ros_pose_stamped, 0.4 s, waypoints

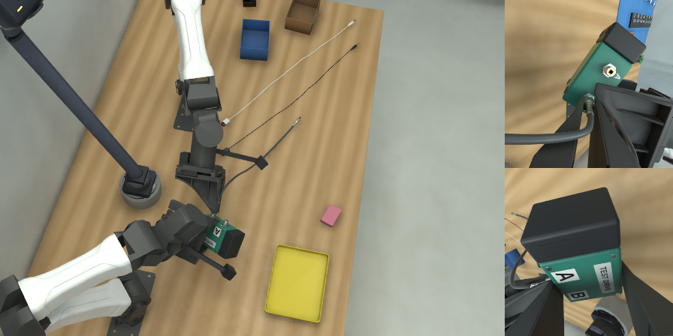R 212 -126 954, 15 61 -78, -19 -75 -63, 60. L 211 -72 974, 5 -80 -60, -11 -60 79, 12. Camera 351 -604 2168, -6 48 -88, 98 20 4
right_pose: {position: {x: 0.2118, y: -0.1263, z: 0.9536}, orientation: {x: -0.935, y: 0.116, z: -0.039, w: 0.333}}
right_gripper: {position: 0.0598}
left_pose: {position: {x: 0.2108, y: -0.0719, z: 0.9743}, orientation: {x: 0.894, y: -0.038, z: 0.048, w: 0.445}}
left_gripper: {position: 0.0117}

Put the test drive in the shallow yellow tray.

right_gripper: {position: 0.0497}
left_pose: {position: {x: 0.2111, y: -0.0717, z: 0.9745}, orientation: {x: 0.893, y: 0.243, z: -0.090, w: 0.369}}
left_gripper: {position: 0.0068}
